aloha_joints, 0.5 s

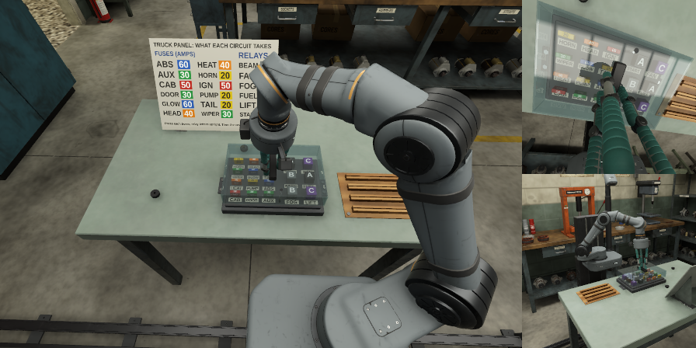R joints 67 -116 29 78 -31 80 -31, 438 157 112, 17 0 -98, 85 -50 15, 30. Torso joints 623. Base. Head 2 54. Camera 14 171 647, 59 2 -81, 3 -100 0
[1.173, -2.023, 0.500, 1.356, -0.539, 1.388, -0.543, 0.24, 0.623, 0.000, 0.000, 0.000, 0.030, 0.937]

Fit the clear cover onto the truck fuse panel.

[1.186, -2.045, 0.520, 1.379, -0.534, 1.346, -0.511, 0.17, 0.623, 0.000, 0.000, 0.000, 0.028, 0.936]
